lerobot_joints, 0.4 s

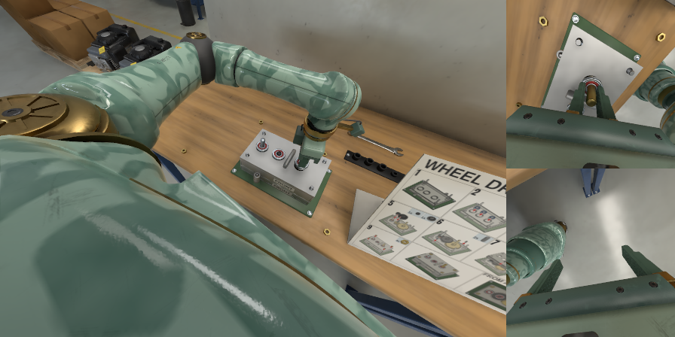R joints 170 38 108 132 29 10 -110, 119 -527 129, 0 -1 -100, 1 -100 1, 110. L joints 83 32 -87 113 114 -110 49, 403 102 126, 0 0 -100, -92 -39 -1, 20. Torso joints 369. Base. Head 40 60. Camera 105 42 539, 38 32 -87, 64 -77 0
{"right_j1.pos": 169.7, "right_j2.pos": 37.6, "right_j3.pos": 107.7, "right_j4.pos": 132.2, "right_j5.pos": 29.4, "right_j6.pos": 9.9, "right_j7.pos": -110.5, "right_grip.pos": 100, "left_j1.pos": 82.6, "left_j2.pos": 31.9, "left_j3.pos": -87.3, "left_j4.pos": 112.9, "left_j5.pos": 113.6, "left_j6.pos": -110.2, "left_j7.pos": 49.3, "left_grip.pos": 18, "t1.pos": 369.1, "forward.pos": 0.0, "left.pos": 0.0, "turn_left.pos": 0.0, "pan.pos": 40.0, "tilt.pos": 60.1}

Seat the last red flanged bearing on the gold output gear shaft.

{"right_j1.pos": 169.7, "right_j2.pos": 37.3, "right_j3.pos": 107.8, "right_j4.pos": 132.4, "right_j5.pos": 29.5, "right_j6.pos": 9.9, "right_j7.pos": -110.4, "right_grip.pos": 100, "left_j1.pos": 80.4, "left_j2.pos": 33.0, "left_j3.pos": -87.5, "left_j4.pos": 112.9, "left_j5.pos": 111.1, "left_j6.pos": -109.0, "left_j7.pos": 47.8, "left_grip.pos": 18, "t1.pos": 368.7, "forward.pos": 0.2, "left.pos": 0.0, "turn_left.pos": 0.0, "pan.pos": 40.0, "tilt.pos": 60.1}
